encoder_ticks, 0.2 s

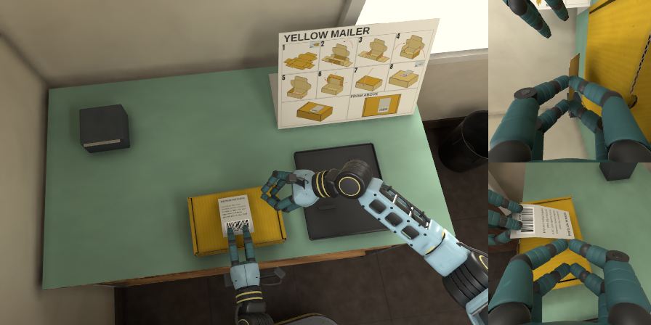R joints 42 20 -47 73 77 -56 40, 575 5 150, 22 74 -64, 96 -29 0, 0, tips 19 -9 128, 19 6 127, -19 7 128, -19 -6 128. L joints -21 -4 -16 107 -52 -11 43, 505 105 137, 98 -11 -18, -18 2 -98, 0, tips 19 5 130, 19 -6 130, -19 -6 130, -19 5 130. Torso joints 794. Base. Camera 366 146 1104, 30 -10 -95, -28 -96 1
2522,2272,1518,2876,2925,1410,2504,0,19,-9,128,19,6,127,-19,7,128,-19,-6,128,1805,2001,1867,3267,1458,1925,2538,0,19,5,130,19,-6,130,-19,-6,130,-19,5,130,794,0,0,2048

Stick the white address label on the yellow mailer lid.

2543,2186,1494,2780,2897,1447,2494,14,19,-15,131,19,15,131,-19,15,131,-19,-15,131,1812,1998,1870,3227,1455,1928,2549,0,19,-2,127,19,9,123,-19,9,123,-19,-8,123,794,0,0,2048
